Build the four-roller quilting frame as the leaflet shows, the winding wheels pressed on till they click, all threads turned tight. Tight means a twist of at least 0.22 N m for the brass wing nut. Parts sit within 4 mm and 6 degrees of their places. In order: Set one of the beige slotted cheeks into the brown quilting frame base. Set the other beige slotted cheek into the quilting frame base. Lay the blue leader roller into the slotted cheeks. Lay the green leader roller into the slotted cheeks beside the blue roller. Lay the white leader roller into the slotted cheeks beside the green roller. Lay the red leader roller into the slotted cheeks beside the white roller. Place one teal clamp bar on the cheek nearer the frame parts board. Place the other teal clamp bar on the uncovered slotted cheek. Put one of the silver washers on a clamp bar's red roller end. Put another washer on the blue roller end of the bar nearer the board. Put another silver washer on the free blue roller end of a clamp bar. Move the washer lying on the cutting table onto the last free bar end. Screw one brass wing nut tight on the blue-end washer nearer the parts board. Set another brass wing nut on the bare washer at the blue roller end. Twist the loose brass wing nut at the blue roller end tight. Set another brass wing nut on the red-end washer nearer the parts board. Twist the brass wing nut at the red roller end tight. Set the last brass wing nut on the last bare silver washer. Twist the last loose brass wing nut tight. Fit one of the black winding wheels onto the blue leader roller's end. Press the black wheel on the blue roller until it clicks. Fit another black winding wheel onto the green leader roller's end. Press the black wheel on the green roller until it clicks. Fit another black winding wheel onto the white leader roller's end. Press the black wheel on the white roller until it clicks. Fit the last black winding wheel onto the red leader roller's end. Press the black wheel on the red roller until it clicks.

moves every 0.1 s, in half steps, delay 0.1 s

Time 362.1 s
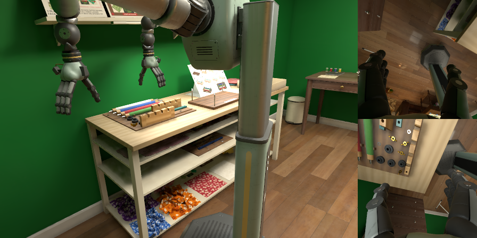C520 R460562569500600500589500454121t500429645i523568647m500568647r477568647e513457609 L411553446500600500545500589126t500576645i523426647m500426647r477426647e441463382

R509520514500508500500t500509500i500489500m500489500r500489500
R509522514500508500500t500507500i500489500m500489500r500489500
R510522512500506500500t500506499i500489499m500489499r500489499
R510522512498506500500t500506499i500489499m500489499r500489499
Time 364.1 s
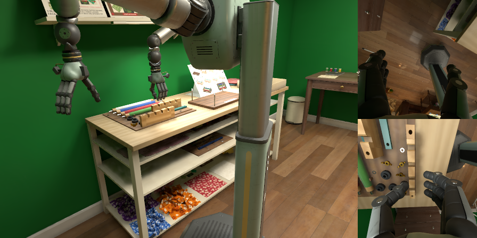C520 R467586583503600497573496432031t500473645i523522646m500522646r477522646e519472617 L411553446500600500545500589126t500576645i523426647m500426647r477426647e441463382

R509522514500508500500t500501500i500501500m500501500r500501500
R511520515500508500500t500499501e510526508
R509518514498506500500e512532509
R509518514498506500500e509526506
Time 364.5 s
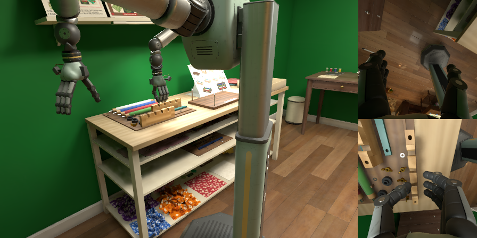C520 R469591586503600496568495427027t500477644i523522646m500522646r477522646e521476618 L411553446500600500545500589126t500576645i523426647m500426647r477426647e441463382

R506514510500506500500e502514502
R505508505e498506500
R503508503e495508497
R502508500e496508499
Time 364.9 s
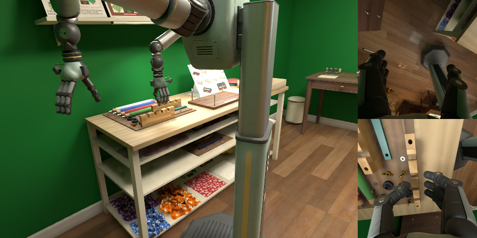C520 R469594588503600496566495425029t500476645i523522646m500522646r477522646e522480619 L411553446500600500545500589126t500576645i523426647m500426647r477426647e441463382

R502504498
hold
hold
hold
R496508499
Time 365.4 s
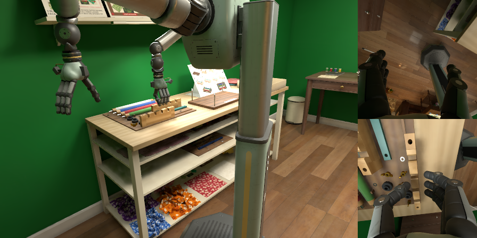C520 R469595588503600496566495425029t500476645i523522646m500522646r477522646e522481619 L411553446500600500545500589126t500576645i523426647m500426647r477426647e441463382

R491522496
R487536495
R485544495
R490540498
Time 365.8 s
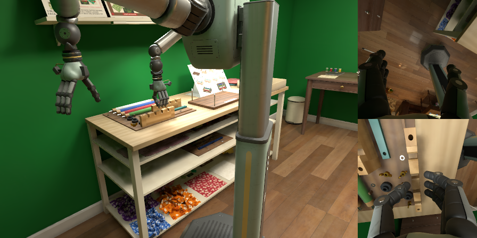C520 R467599587503600496566495425029t500476645i523522646m500522646r477522646e519484618 L411553446500600500545500589126t500576645i523426647m500426647r477426647e441463382

R498534500
R502520498
R502510498
hold
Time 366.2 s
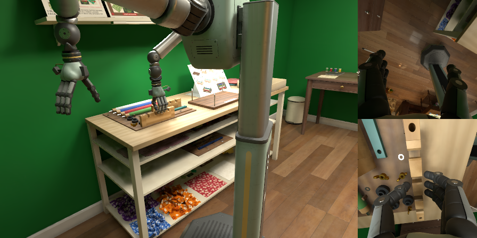C520 R466607587503600496566495425029t500476645i523522646m500522646r477522646e516488616 L411553446500600500545500589126t500576645i523426647m500426647r477426647e441463382

hold
hold
Rt500504500i500497501m500497501r500497501
Rt500505500i500494501m500494501r500494501
Rt500505500i500495500m500495500r500495500
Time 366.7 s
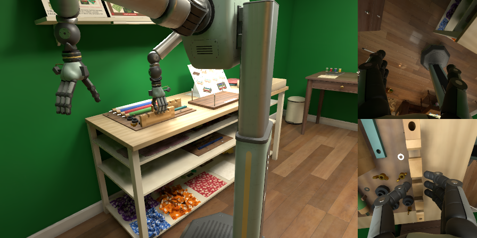C520 R466607587503600496566495425027t500477645i523522647m500522647r477522647e516489616 L411553446500600500545500589126t500576645i523426647m500426647r477426647e441463382

Rt500505500i500494500m500494500r500494500
Rt500505500i500494500m500494500r500494500
Rt500505498i500497499m500497499r500497499
Rt500515494i500492497m500492497r500492497
R502498500t500524488i500488495m500488495r500488495
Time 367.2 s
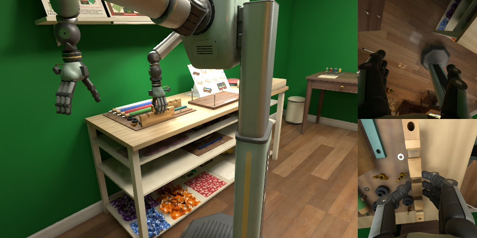C520 R466607587503600496566495425019t500480646i523516648m500516648r477516648e516489616 L411553446500600500545500589126t500576645i523426647m500426647r477426647e441463382

R502492500t500522490i500489496m500489496r500489496
R502484500i500489496m500489496r500488496
R502464498
R502442498
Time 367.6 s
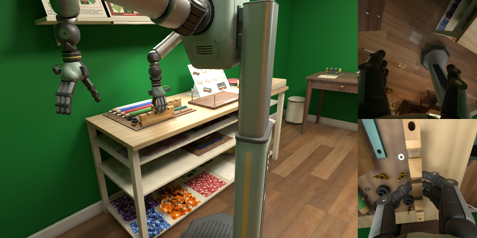C520 R466606587503600496566495425017t500482645i523516647m500516647r477516647e517488616 L411553446500600500545500589126t500576645i523426647m500426647r477426647e441463382

R505420503500502500500e517454508
R516412512500506500500e530448513
R535420526500516500500e551458519
R556438543500528498500e570472526
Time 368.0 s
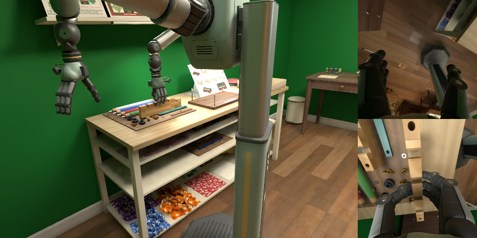C520 R467591588503600496565495424017t500482645i523516647m500516647r477516647e522479619 L411553446500600500545500589126t500576645i523426647m500426647r477426647e441463382

R575460557498536498500e592486530
R587472570498542500500e612496531
R592478573500544500500e620504524
R593478572500546500500e620508514
